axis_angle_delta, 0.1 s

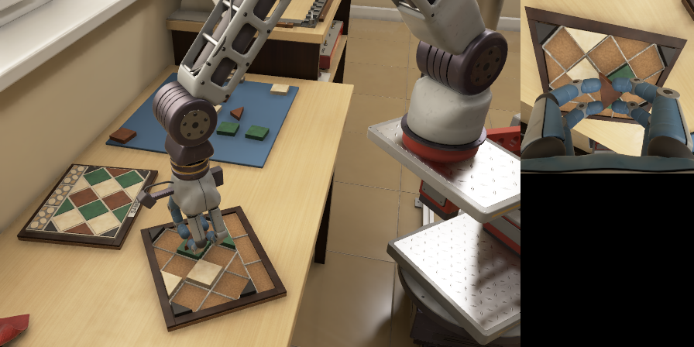R 884 20 59, -1 0 -100, 7 -100 0, 13, tips 18 -15 130, 18 14 131, -18 13 130, -18 -14 130. Base. Camera 1085 645 670, -37 -72 -59, -89 46 0

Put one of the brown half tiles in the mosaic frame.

position: 0.8 4.6 -0.1; rotation: -0.01 0.00 -1.00 3.4; gripper: 0.0; thumb: 0.0 0.2 -0.1; index: 0.0 -0.4 -0.2; middle: 0.0 -0.4 -0.2; ring: 0.0 0.3 -0.2
base: 0.0 0.0 0.0
